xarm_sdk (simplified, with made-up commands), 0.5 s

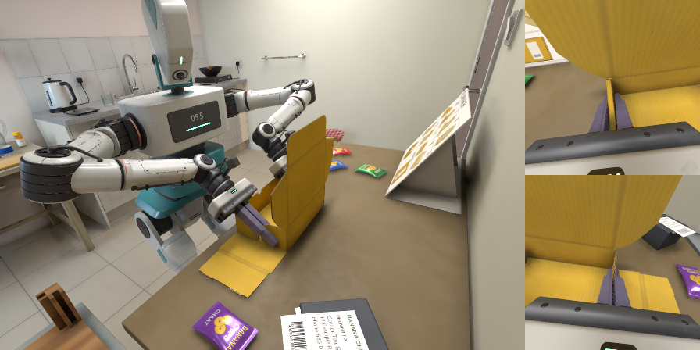R 543 -129 27, 81 7 -58, 9 -100 0, 2. L 538 101 20, 71 5 -70, 9 -100 2, 13. Camera 849 -502 451, -59 67 -45, 78 63 -7
right.set_servo_cartesian([543.5, -128.8, 27.0, 179.8, -54.8, 5.4])
right.set_gripper_position(16)
left.set_servo_cartesian([538.1, 101.1, 19.8, 178.6, -45.5, 5.9])
left.set_gripper_position(90)

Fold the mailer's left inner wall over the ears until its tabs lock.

right.set_servo_cartesian([543.6, -128.7, 26.9, 180.0, -54.8, 5.6])
right.set_gripper_position(0)
left.set_servo_cartesian([539.9, 104.4, 24.2, 180.1, -47.6, 5.6])
left.set_gripper_position(89)
